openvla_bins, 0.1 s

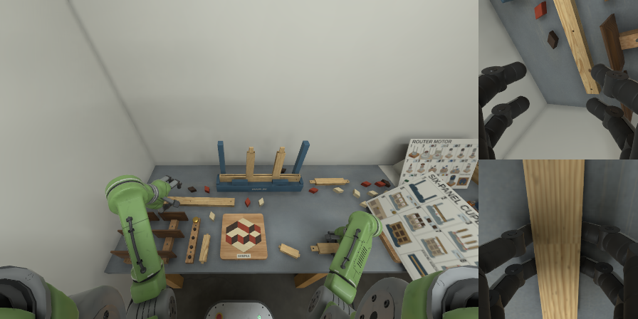R 438 403 752, 0 71 70, 0 -70 71, 32, tips 18 -24 146, 18 24 146, -18 24 146, -18 -24 146. L -272 134 648, 0 20 98, -41 89 -18, 58, tips 19 37 146, 18 -37 146, -18 -37 147, -18 37 147. Base. Head 0 45. Camera 833, 0 -71 -71

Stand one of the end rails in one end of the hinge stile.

128 123 123 128 128 128 36 128 128 128 128 128 128 128 128 128 128 128 128 128 128 128 128 128 128 117 128 128 128 128 128 128 128 128 128 128 128 128 128 128 128 128 128
